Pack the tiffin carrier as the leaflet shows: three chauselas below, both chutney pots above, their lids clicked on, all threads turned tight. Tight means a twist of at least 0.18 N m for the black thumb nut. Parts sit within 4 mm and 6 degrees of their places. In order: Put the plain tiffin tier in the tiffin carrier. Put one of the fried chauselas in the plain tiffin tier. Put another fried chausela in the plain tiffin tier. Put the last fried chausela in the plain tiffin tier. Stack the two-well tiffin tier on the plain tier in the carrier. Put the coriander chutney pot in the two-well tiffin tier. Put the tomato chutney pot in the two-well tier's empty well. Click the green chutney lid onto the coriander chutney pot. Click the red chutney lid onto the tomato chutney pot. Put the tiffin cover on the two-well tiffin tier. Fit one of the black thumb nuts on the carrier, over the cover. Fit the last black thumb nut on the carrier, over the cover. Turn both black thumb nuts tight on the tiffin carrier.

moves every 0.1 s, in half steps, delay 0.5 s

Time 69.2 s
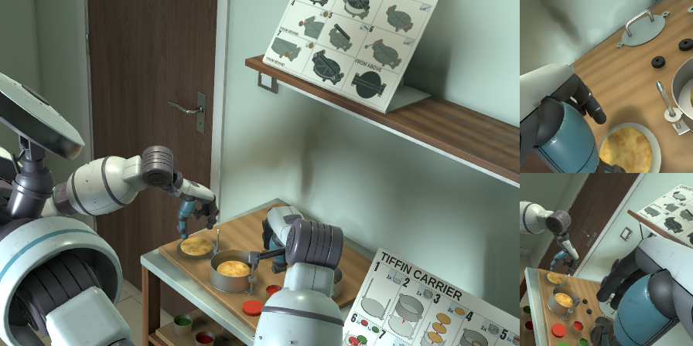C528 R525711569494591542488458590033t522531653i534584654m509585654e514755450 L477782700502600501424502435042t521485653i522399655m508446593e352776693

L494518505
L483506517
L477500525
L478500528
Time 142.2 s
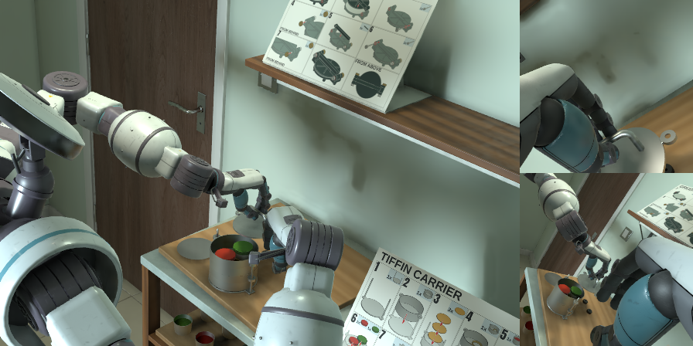C528 R525711569494591542488458590033t522531653i534584654m509585654e513756450 L515752677533590527430543443005t522456653i530431654m506431654e386696715

L500500500
hold
L498500499
hold
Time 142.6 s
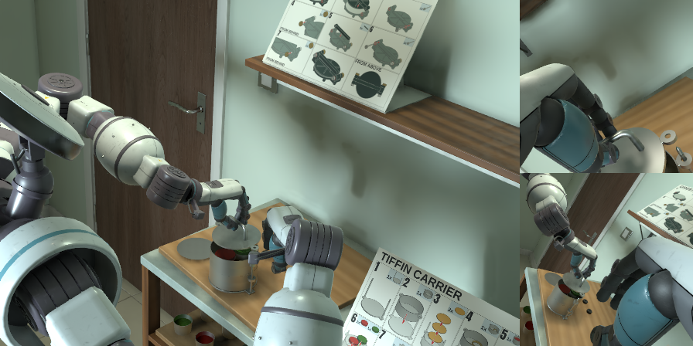C528 R525711569494591542488458590033t522531653i534584654m509585654e514756450 L504756669533590527430543442005t522457653i530431654m506431654e383698716

L500502497499498502500
L499506494498496506500
L500504493498494506500
L501502496
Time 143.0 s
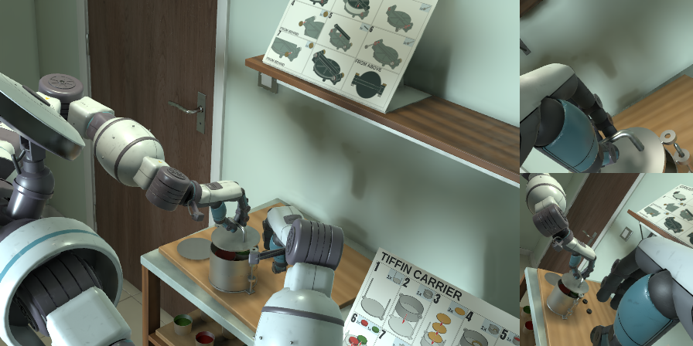C528 R525711569494591542488458590033t522531653i534584654m509585654e514756450 L504756668533591527430542442005t522456653i530431654m506431654e383699716

L501504498
L500512500
L500518500
L500520500
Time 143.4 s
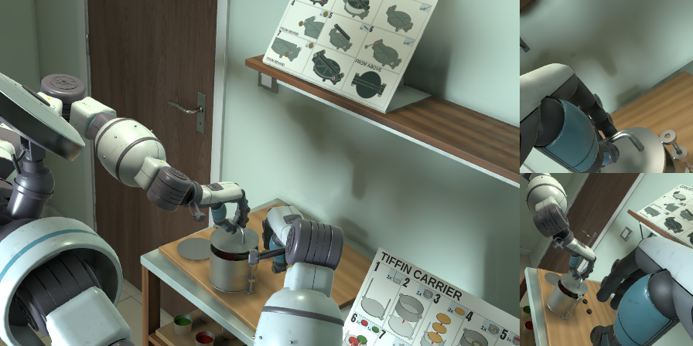C528 R525711569494591542488458590033t522531653i534584654m509585654e514756450 L503757668530592527430540441005t522457653i530431654m506431654e385699716

L500518500
L500516500e504504498
L500512500
hold
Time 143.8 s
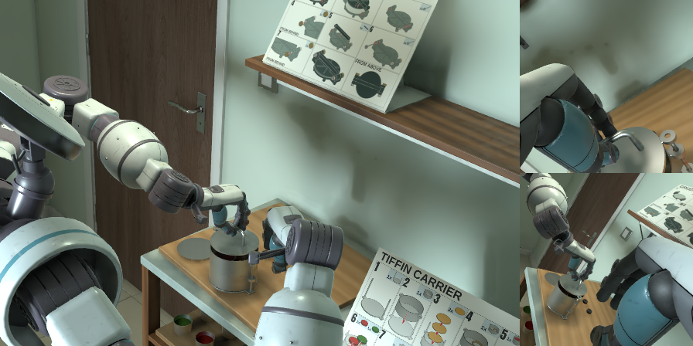C528 R525711569494591542488458590033t522531653i534584654m509585654e514756450 L504759667529592527431539440005t522456653i530431654m506431654e386699716

hold
hold
hold
Lt500496499i500503499m500502499
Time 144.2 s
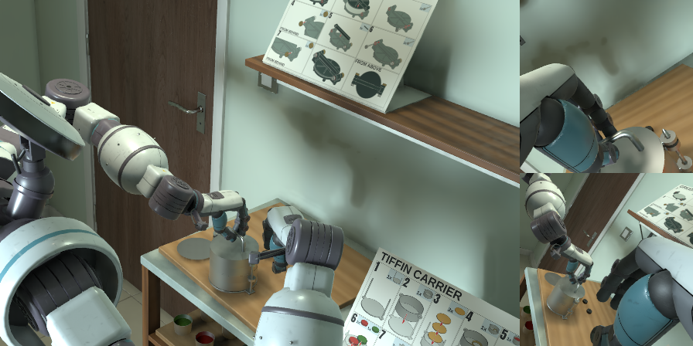C528 R525711569494591542488458590033t522531653i534584654m509585654e514756450 L504763667529592527431539440005t522457653i530432654m506431654e387702716

Lt500501500i500500501m500501500
Li500499500m500499500
Lt500501500
Lt500501500i500499499m500499500
Li500498500m500498500
Lt500505500i500494500m500495500
Lt500508500i500490500m500490500
hold
Lt500503500
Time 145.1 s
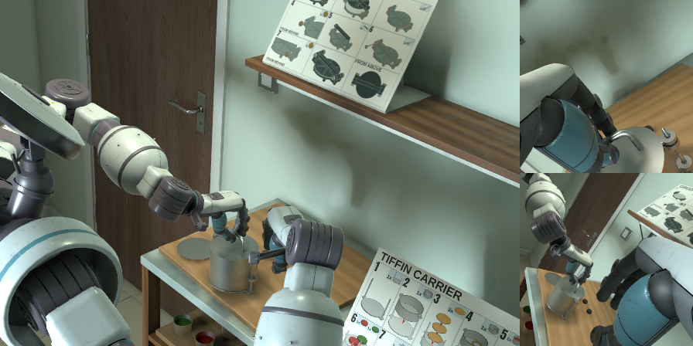C528 R525711569494591542488458590033t522531653i534584654m509585654e514756450 L504763667529592527431539440007t521458653i530430655m506429655e387702716

hold
hold
hold
hold
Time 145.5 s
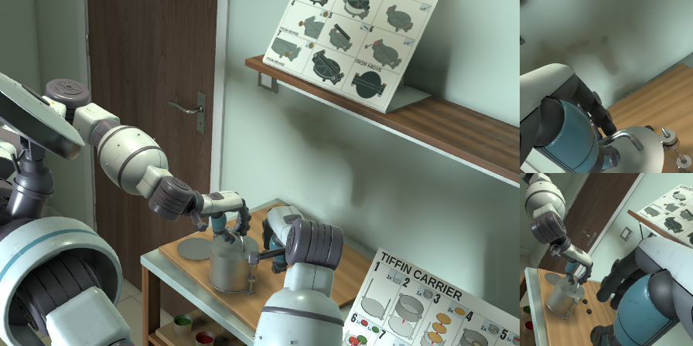C528 R525711569494591542488458590033t522531653i534584654m509585654e514756450 L504763667529592527431539440017t521462653i530424654m506424655e387702716

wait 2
L498490499
L495476497
L493468495
L495468494e497478500
L496478495
L500490497
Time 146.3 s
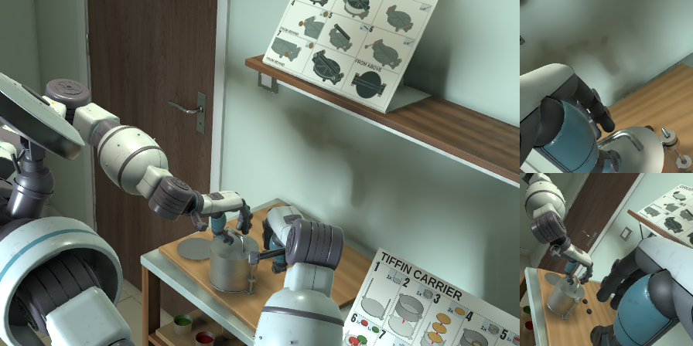C528 R525711569494591542488458590033t522531653i534584654m509585654e514756450 L504763667529592527431539440026t521465653i530419654m506419655e387702716

hold
hold
hold
Lt500501501i500497501
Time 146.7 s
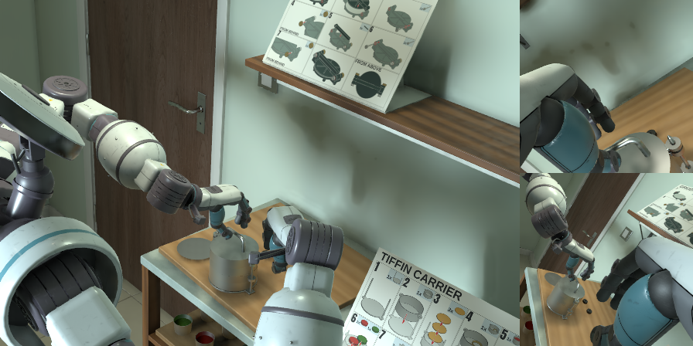C528 R525711569494591542488458590033t522531653i534584654m509585654e514756450 L502757667529592527431539440026t521465653i530419654m506419655e386699716

Lt500511502i500485503m500492501
Lt500526502i502470503m501476502
Lt500540499i503459499m502467502
Lt501533498m503467500
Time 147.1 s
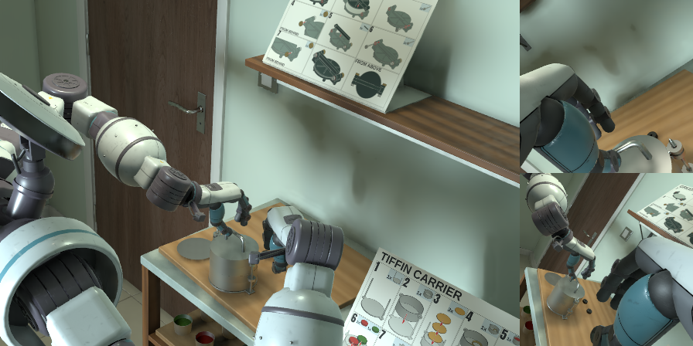C528 R525711569494591542488458590033t522531653i534584654m509585654e514756450 L502756666529592527431539440026t521465653i530419654m506419655e386698716

Lt501522497i502483496m502474497
Lt500511497i501493498m501484497
hold
hold
Lt500501500
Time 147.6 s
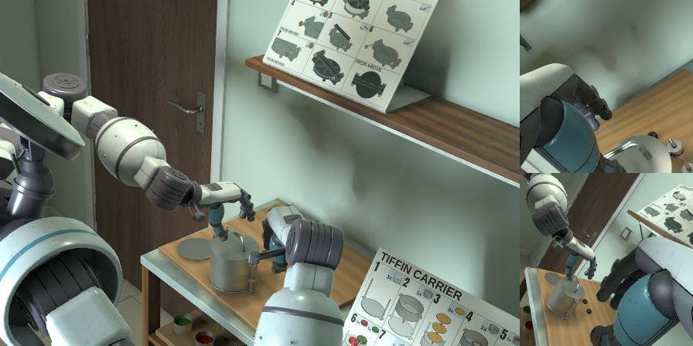C528 R525711569494591542488458590033t522531653i534584654m509585654e514756450 L502756666529592527431539440077t521490655i532388658m507396657e386698716

hold
hold
hold
L516486509498496503500t500494501i500502500m501503500
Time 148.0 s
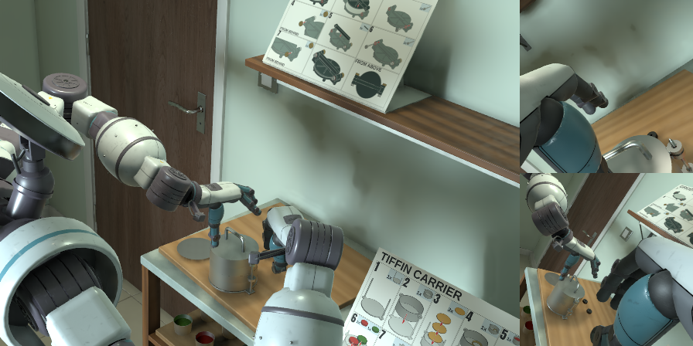C528 R525711569494591542488458590033t522531653i534584654m509585654e514756450 L502756666529592527431539440119t522513652i534372654m508370654e386698716

L534468517494490505500t500490501i500506501m501506500
L558456526488484506500t500489501i500508500m500509500e544470487
L572456534486478510500t500489500i500507499m500510500e560468481
L581476538485476511500t500490500i500505498m500511500e569484478
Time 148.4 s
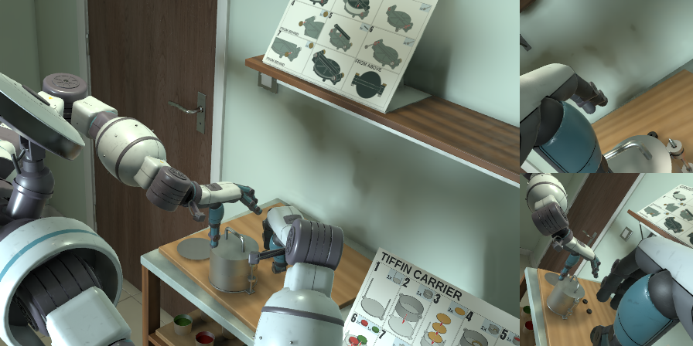C528 R525711569494591542488458590033t522531653i534584654m509585654e514756450 L502756666529592527431539440119t521514652i534370654m508370654e386698716

L580508539483476510500t500489500i500506499m500511500e571500476
L568544536483476510500t500489500i500508500m500511500
L552570530483476510500t500489500i500510500m500511500
L540588523486476510500t500489500i500511500m500511500e554546479
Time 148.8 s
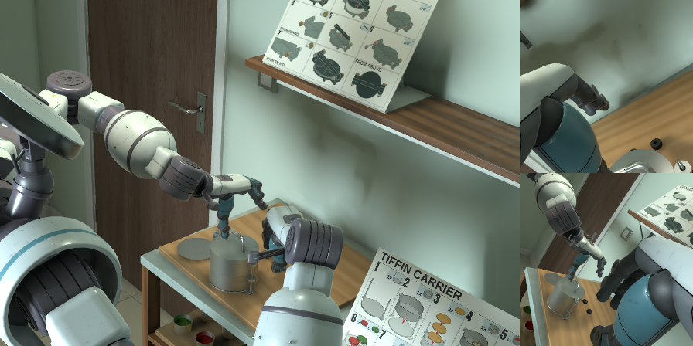C528 R525711569494591542488458590033t522531653i534584654m509585654e514755450 L509751670524594524434534433106t522504653i533379656m509376654e391694714

L535592520487478508500t500490500i500511500m500511500e546546481
L532592518487480508500t500491500i500511500m500511500e541548480
L527588517487482508500t500492500i500511500m500511500e537548479
L516572512492488504500t500493500i500511500m500505500e525538486
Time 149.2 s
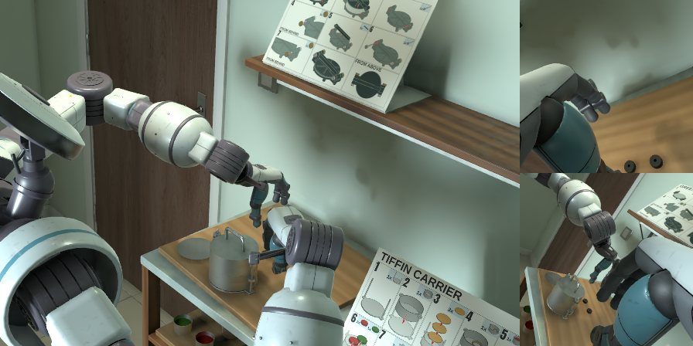C528 R525711569494591542488458590033t522531653i534584654m509585654e514755450 L525752677511598515445519418082t522491653i533387654m509390654e406694709

L507552505497494500500t500499500i500505500m500505500
L500528500t500498500i500504500
Lt500500499i500501500m500501500
L500500500t500495499i500503499m500502499
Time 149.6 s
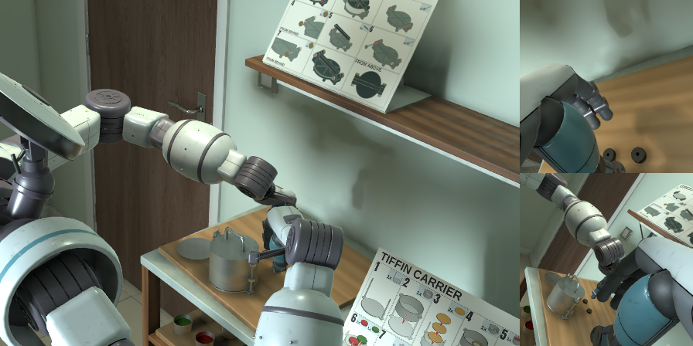C528 R525711569494591542488458590033t522531653i534584654m509585654e514755450 L533771681502600504459504409055t522478653i533402655m509404654e417704705

Lt500499500i500501500m500501500
Lt500499500
Lt500502501
L500510500t500499500
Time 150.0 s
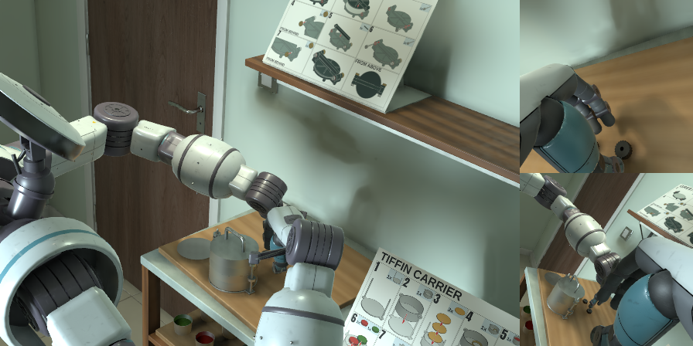C528 R525711569494591542488458590033t522531653i534584654m509585654e514755450 L536783683499600500465500406042t522473653i533411655m509411654e421710703

L502528501t500495500i500502500m500502500
L502542504t500499500i501500500m500500501
L502544504t500501500
L502538501t499499500i500503500m500503500e506514495
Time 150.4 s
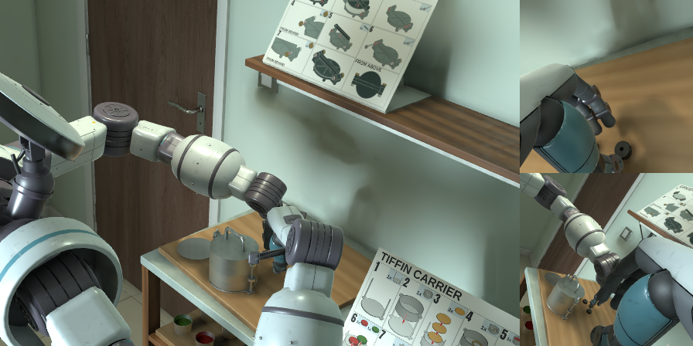C528 R525711569494591542488458590033t522531653i534584654m509585654e514756450 L536783683500600500465500406038t522471653i533413654m509413654e421710703

L500532500t500494500i500507500m500507499
L500520500t500491500i500510500m500510499
Lt500495500i500505500m500505500
Lt500497500i500505500m500505500
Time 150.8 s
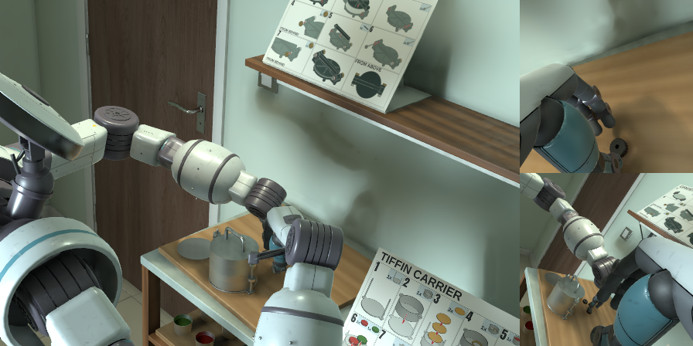C528 R525711569494591542488458590033t522531653i534584654m509585654e514756450 L536788683500600500465500406034t522469653i534414655m509414654e421714702

Lt500500499i499501500m500501500
Lt500495499i499503499m500502499
Lt501490497i499504498m500503498
Lt501489497m500504498
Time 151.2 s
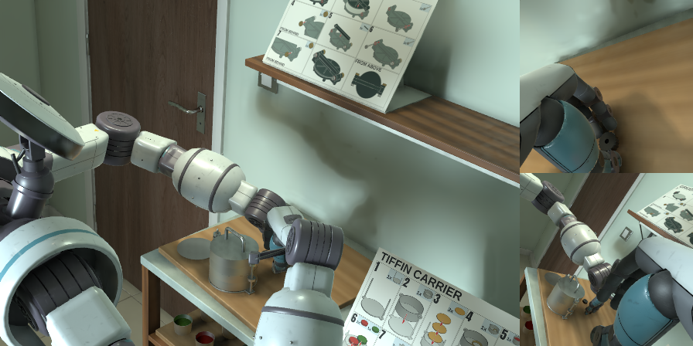C528 R525711569494591542488458590033t522531653i534584654m509585654e514756450 L536795683500600500465500406024t522465653i534420655m509420654e421717701

Li499505499m500505499
Lm500505498
L500488500t500491498i499506499
L500466497
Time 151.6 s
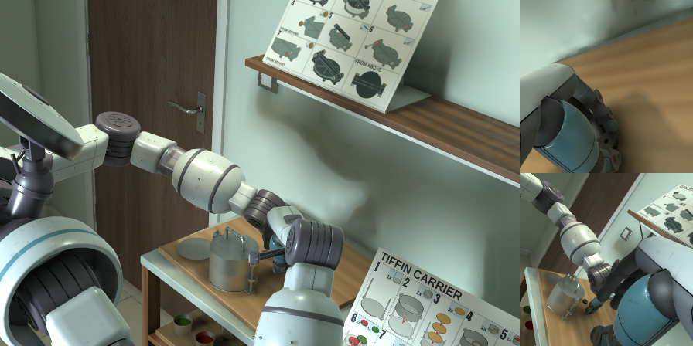C528 R525711569494591542488458590033t522531653i534584654m509585654e514756450 L536795683500600500465500406021t522464653i533423655m509422654e421717701

L496444492500498500500e499470504
L490428486500496500500e499460504
L486418478500494500500e500458503
L484410474500494500500e502456501
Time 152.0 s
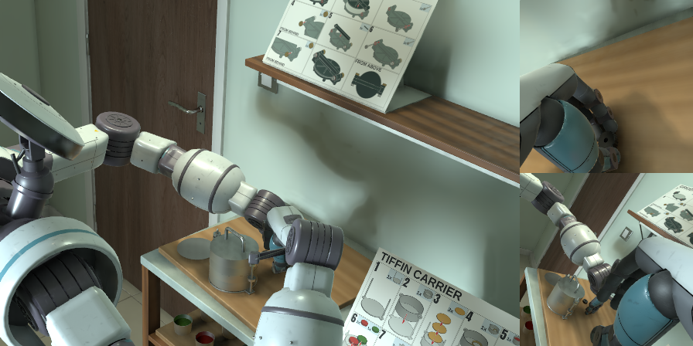C528 R525711569494591542488458590033t522531653i534584654m509585654e514756450 L536795683500600500465500406018t522461652i533423655m509422654e421717701

L480408469499494502500e502456501
L477404464499492502500e503454500
L468418452500492503500e505460496
L457440436500492503500e505472496
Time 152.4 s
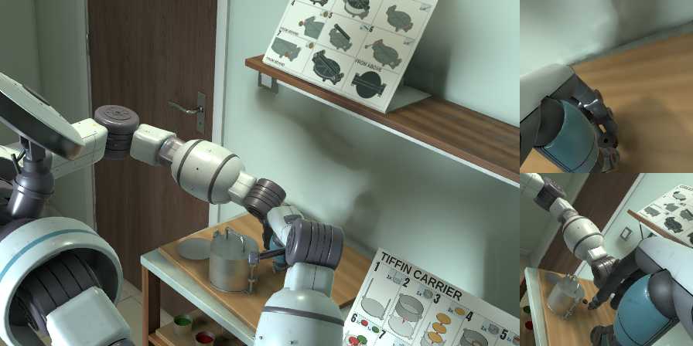C528 R525711569494591542488458590033t522531653i534584654m509585654e514756450 L535784682500600500466500406018t521462653i533423655m509423654e421711703

L448468424499492502500e506464495
L444488416499494502500e510438490
L453502428499494502500e513426485
L468522452e513444485
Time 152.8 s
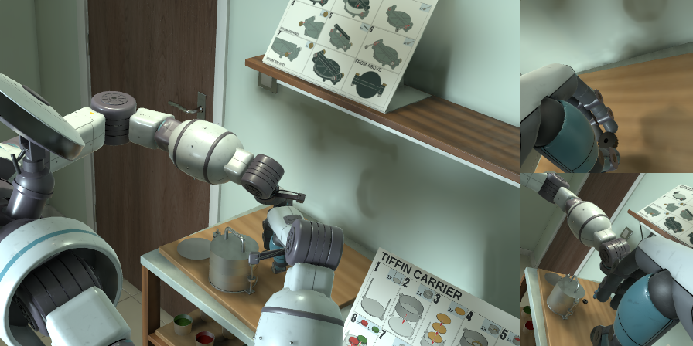C528 R525711569494591542488458590033t522531653i534584654m509585654e514756450 L530764675500600500471500404018t521462653i533423655m509423654e420702703

L483526476e510472490
Le507488493
hold
L500498500500500500500
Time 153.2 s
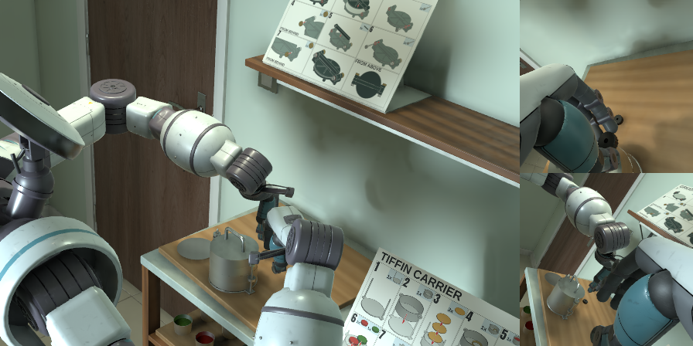C528 R525711569494591542488458590033t522531653i534584654m509585654e514756450 L520756660501600501476501403018t521462653i533423655m509423654e421692702

hold
hold
L503510500
L504518498
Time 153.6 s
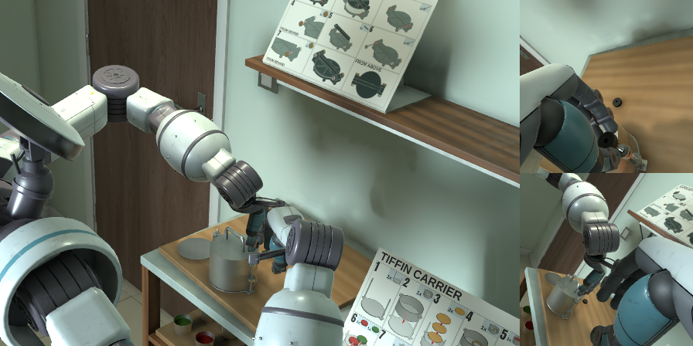C528 R525711569494591542488458590033t522531653i534584654m509585654e514756450 L515760653500600500478500402018t521462653i533424655m509423654e423684700

L505520496500498500500
L504514498
L500512500
L498508503
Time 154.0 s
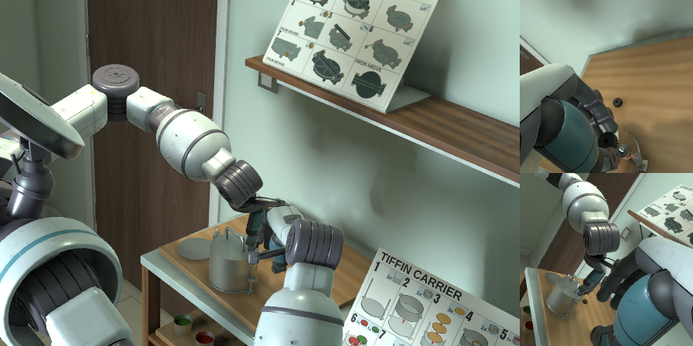C528 R525711569494591542488458590033t522531653i534584654m509585654e514756450 L515759653500600500478500402018t521462653i533424655m509423654e423684700

L498508503
L498508503
L499508504
L499506504
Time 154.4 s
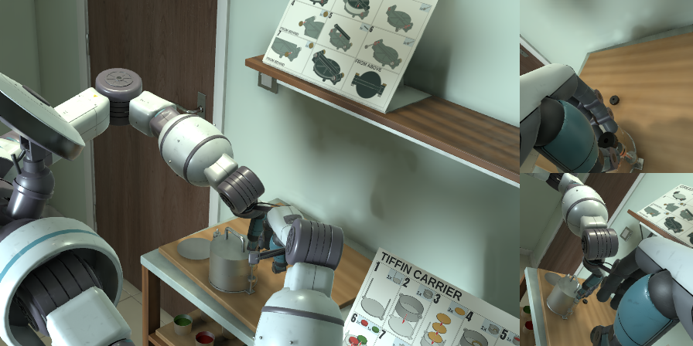C528 R525711569494591542488458590033t522531653i534584654m509585654e514756450 L516763653500600500479500402018t521462653i533424655m509423654e425686699

L499506502
L500506497500504500500
L501506498500522500500e484494508
L501506498500542500500
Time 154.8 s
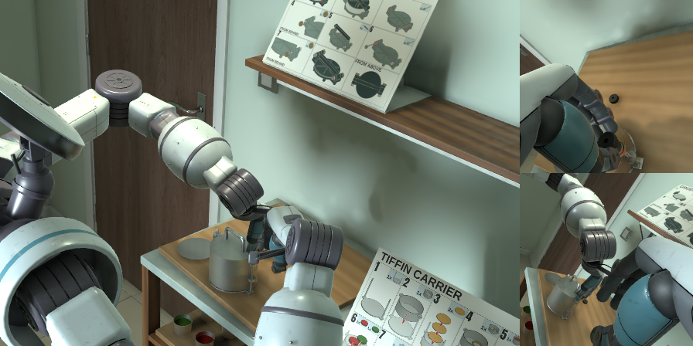C528 R525711569494591542488458590033t522531653i534584654m509585654e514756450 L515765653500600500479500402018t521462653i533424655m509423654e424688700

L498506499500560500500e449494527
L497506500498572499500
L499504502498578499500e423500536
L500502500498578499500
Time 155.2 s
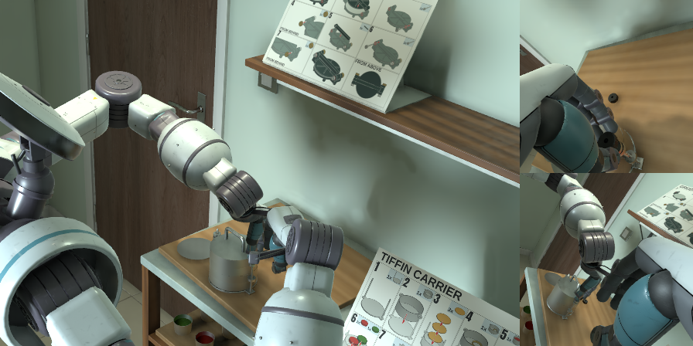C528 R525711569494591542488458590033t522531653i534584654m509585654e514756450 L515766653500600500478500403018t521462653i534423655m509423654e424688700

L500500500498578499500e426498528
L500500500498580499500
L500500500497580498500e440502519
L500502500496576499500e455484512
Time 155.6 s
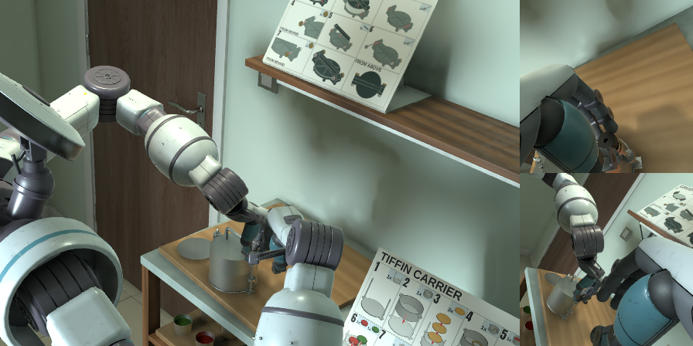C528 R525711569494591542488458590033t522531653i534584654m509585654e514756450 L515768653499600501440500420018t521462653i534423655m509423654e414687705

L500500500497566500500e472474505
L502500501498552499500
L502500501498530499500
hold
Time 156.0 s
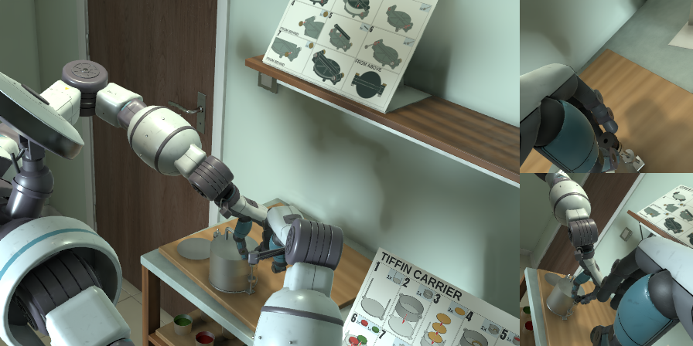C528 R525711569494591542488458590033t522531653i534584654m509585654e513756450 L515768653499600502405500468018t521462653i533424655m509423654e399687711

hold
hold
Lt500495499i500502499m500502499
Lt500499500i500500501m500501500
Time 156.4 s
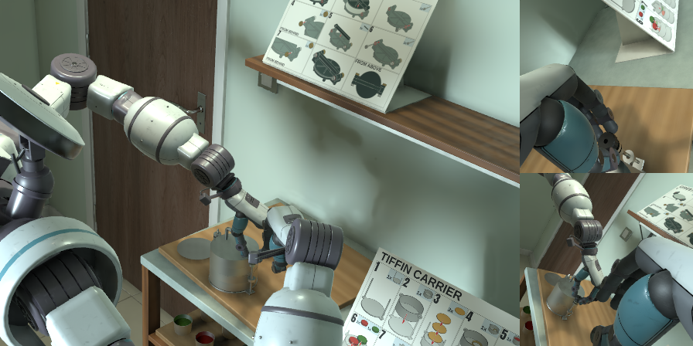C528 R525711569494591542488458590033t522531653i534584654m509585654e514755450 L515768653500600501401500517018t521462653i533424654m509423654e393683713

Lt500501500i500499500m500499500
hold
Lt500501500i500499500m500499500
Lt500501500i500498500m500498500
Lt500504500i500495500m500495500
Lt500504500i500496500
Lt500502500i500496500m500498500
Lm500499500
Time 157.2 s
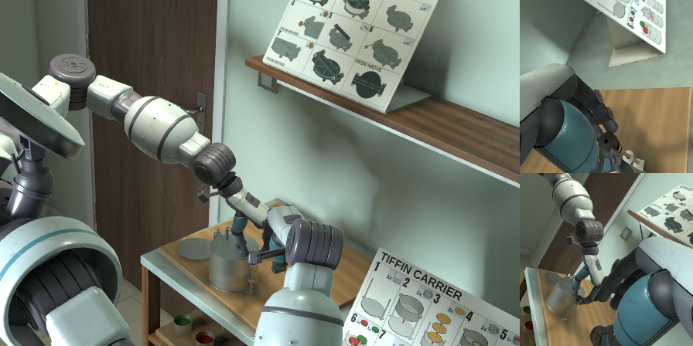C528 R525711569494591542488458590033t522531653i534584654m509585654e514756450 L515768653500600500402500521021t521464653i534423655m509422654e392684713

hold
hold
L502486501m500499501
L500460503500496500500e495474497
L501442508500488500500t500503500i500496500m500496500e491462496
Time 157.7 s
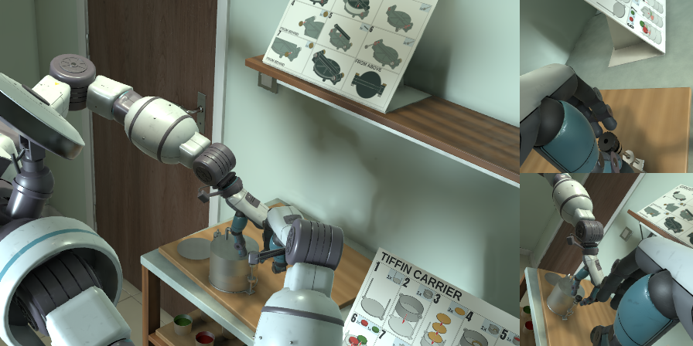C528 R525711569494591542488458590033t522531653i534584654m509585654e514756450 L515768653500600500402500521030t521468653i534417655m509417654e392684713

L504438515500476500500e492462494
L507448525500468500500t500503500e493472495
L508462533500464500500e496474495
L511478540499464502500
L512484543500464500500
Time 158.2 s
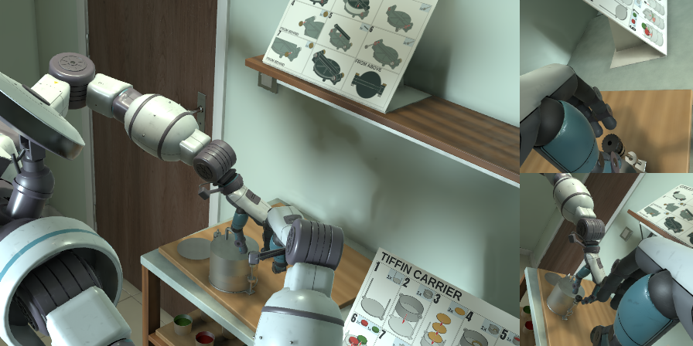C528 R525711569494591542488458590033t522531653i534584654m509585654e514756450 L515764654500600500402500520031t521468653i534417655m509416655e392681713

L512492545500464500500
L511494547502464501500
L511498550502466501500e512488494
L513500551503466500500
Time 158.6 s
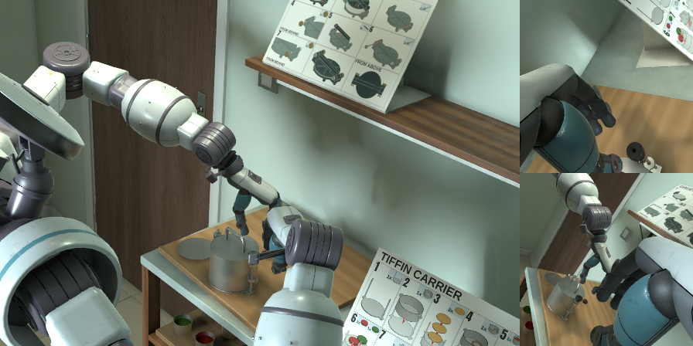C528 R525711569494591542488458590033t522531653i534584654m509585654e514756450 L516753659500600500400500498037t521471653i534413655m509413654e390675711

L512500548501464498500
L511506547500464500500
L510510544502464501500
L510514541502464501500e526496491
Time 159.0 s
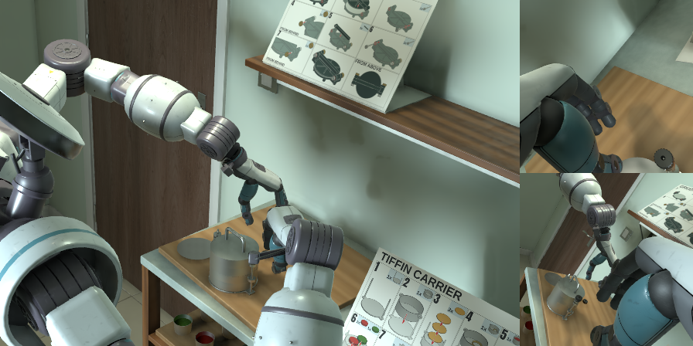C528 R525711569494591542488458590033t522531653i534584654m509585654e514756450 L519751669500600499404499471038t521471653i534413655m509413654e391673711

L509516536502466501500
L508520533502466501500
L506530529502464501500
L506534526503464500500
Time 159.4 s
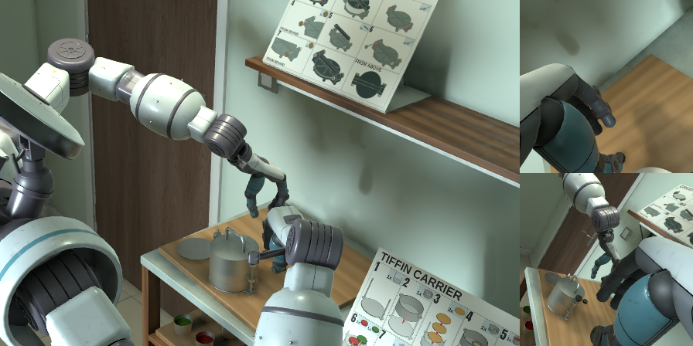C528 R525711569494591542488458590033t522531653i534584654m509585654e514756450 L522751680500600499416499447038t521471653i534413655m509413654e394673710

L505540521503466500500e538510488
L504544515500464500500
L503548510500464500500
L503552510502464501500
